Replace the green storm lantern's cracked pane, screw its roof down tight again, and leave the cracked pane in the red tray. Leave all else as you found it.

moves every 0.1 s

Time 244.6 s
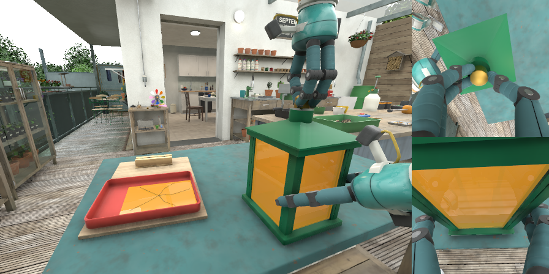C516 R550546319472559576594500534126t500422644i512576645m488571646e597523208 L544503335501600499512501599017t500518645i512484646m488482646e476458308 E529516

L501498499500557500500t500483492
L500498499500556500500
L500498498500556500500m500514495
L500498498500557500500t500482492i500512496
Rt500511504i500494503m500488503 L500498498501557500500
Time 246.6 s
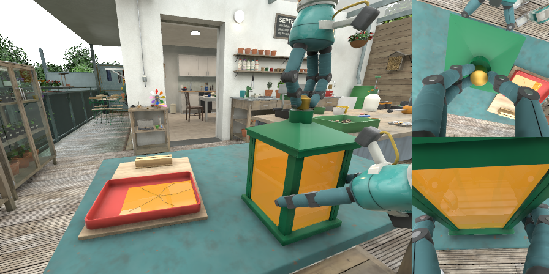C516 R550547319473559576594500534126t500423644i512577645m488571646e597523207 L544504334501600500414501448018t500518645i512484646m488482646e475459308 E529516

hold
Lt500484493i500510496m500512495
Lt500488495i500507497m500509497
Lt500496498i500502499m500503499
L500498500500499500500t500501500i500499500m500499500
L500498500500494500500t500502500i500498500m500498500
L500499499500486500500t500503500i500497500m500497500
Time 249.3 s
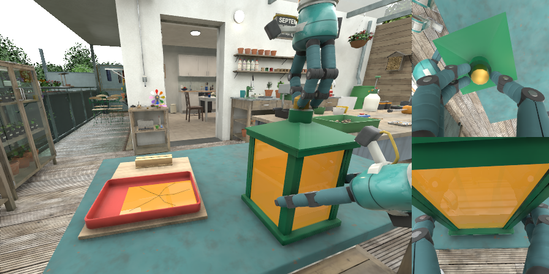C516 R549547320472559576594500534126t500423644i512577645m488571646e597523208 L544503335501600499493501600030t500524645i512477646m488477646e476459308 E529516

L499500500500444500500
Ri500494502m500487503 L500500500500444500500
L500500500500443499500
L500500500500443499500
L499500500500443500500
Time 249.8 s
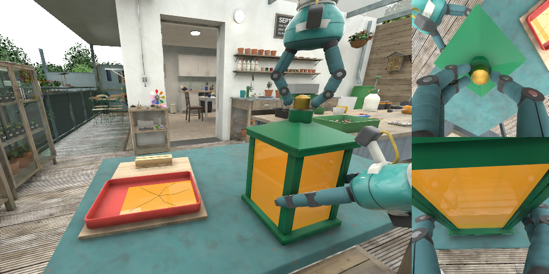C516 R549547320472559576594500534126t500422644i512576645m488571646e597523208 L544503335501600499409501542030t500524645i512477646m488477646e476459308 E529516

L499499499500447500500
L500500499500467500500
L500500500500488500500
hold
hold
Lt500497500i500503500m500504500
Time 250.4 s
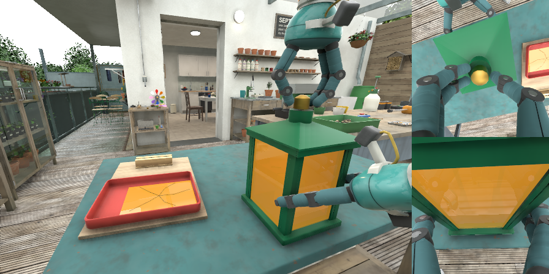C516 R549547320472559576594500534126t500422644i512576645m488571646e597523208 L544503334501600500400501502030t500524645i512477646m488477646e476459308 E529516

L500499500500501500500t500496500i500504500m500505500
Lt500496500
L499500500500502500500t500496500i500504500m500504500
L500500500500507500500t500495498i500503499m500504498
L500500501500515500500t500483493i500512496m500514495
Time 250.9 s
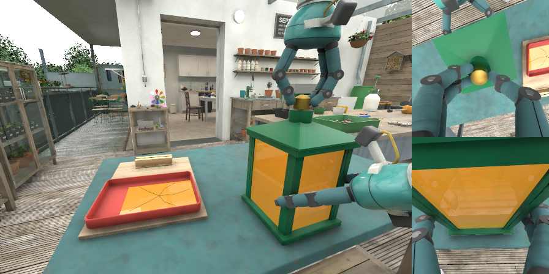C516 R549547320472559576594500534126t500422644i512576645m488571646e597523208 L544503334501600500400501507021t500520645i512481646m488481647e475459308 E529516

L500500501500532500500t500472485i500521491m500522490
L500500501500548500500t500471484i500522491m500524490
L501499500500555500500t500471485i500522491m500524490
L501499500500557500500i500521491
L501499500500556500500t500473486m500523490
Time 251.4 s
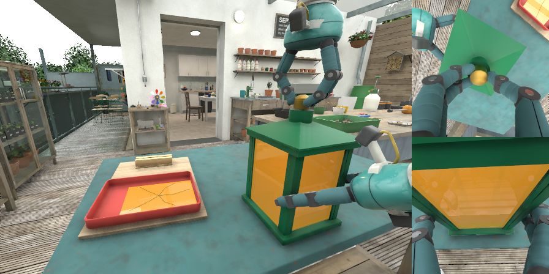C516 R550546319473559576594500534126t500422644i512576645m488571646e597523208 L544503335501600500440501580017t500517644i512484645m488483646e475459308 E529516

L501499500500556501500i500520492m500522491
L501499499500557501500t500474487i500519492
L501499499500557500500m500521491
L501499499500557500500t500475488e502503499
L501499499500558501500i500518492
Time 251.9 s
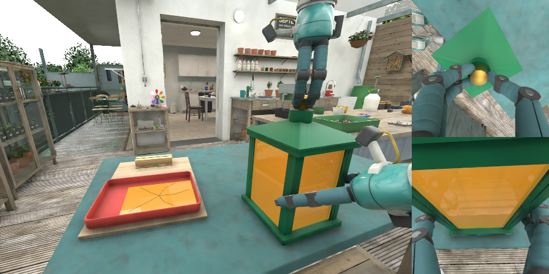C516 R550547319473559576594500534126t500422644i512576645m488571646e597523207 L544503335501600499542500591017t500518644i512484645m488483646e476459308 E529516

L501499498500557501500
L501499498500557500500
L500499498500557500500
L500499498500557500500
L500499498500557501500
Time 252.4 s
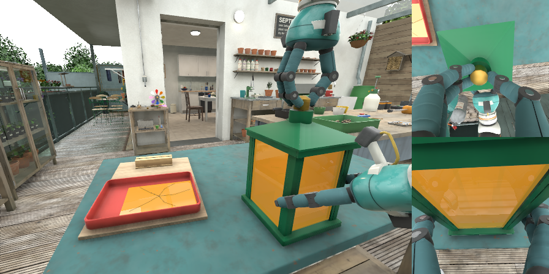C516 R549547319472559576594500534126t500422644i512576645m488571646e597523207 L545503335501600500599499517017t500518644i512484645m488483646e476459308 E529516

L500499499500557501500
L499499499500557500500
L499499499500557500500
L499499499500557501500
L499499499500557501500
